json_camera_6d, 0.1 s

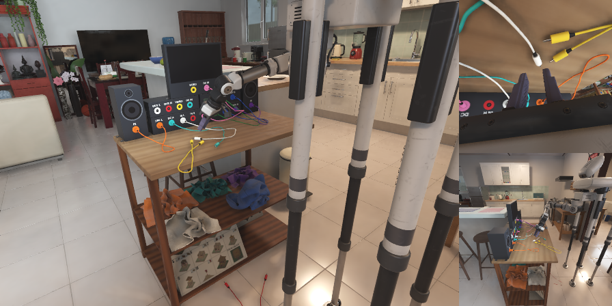R -125 -120 1181, -46 72 52, -37 38 -85, 26. Base. Camera 1209, -5 -92 -39
{"arm": {"position": [-0.125, -0.120, 1.181], "rotation": [0.804, 0.587, -0.095, -0.375, 0.377, -0.847], "gripper": 0.026}, "base": [0.000, 0.000, 0.000]}

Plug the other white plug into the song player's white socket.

{"arm": {"position": [-0.125, -0.106, 1.181], "rotation": [0.822, 0.567, -0.048, -0.316, 0.384, -0.868], "gripper": 0.026}, "base": [0.000, 0.000, 0.000]}
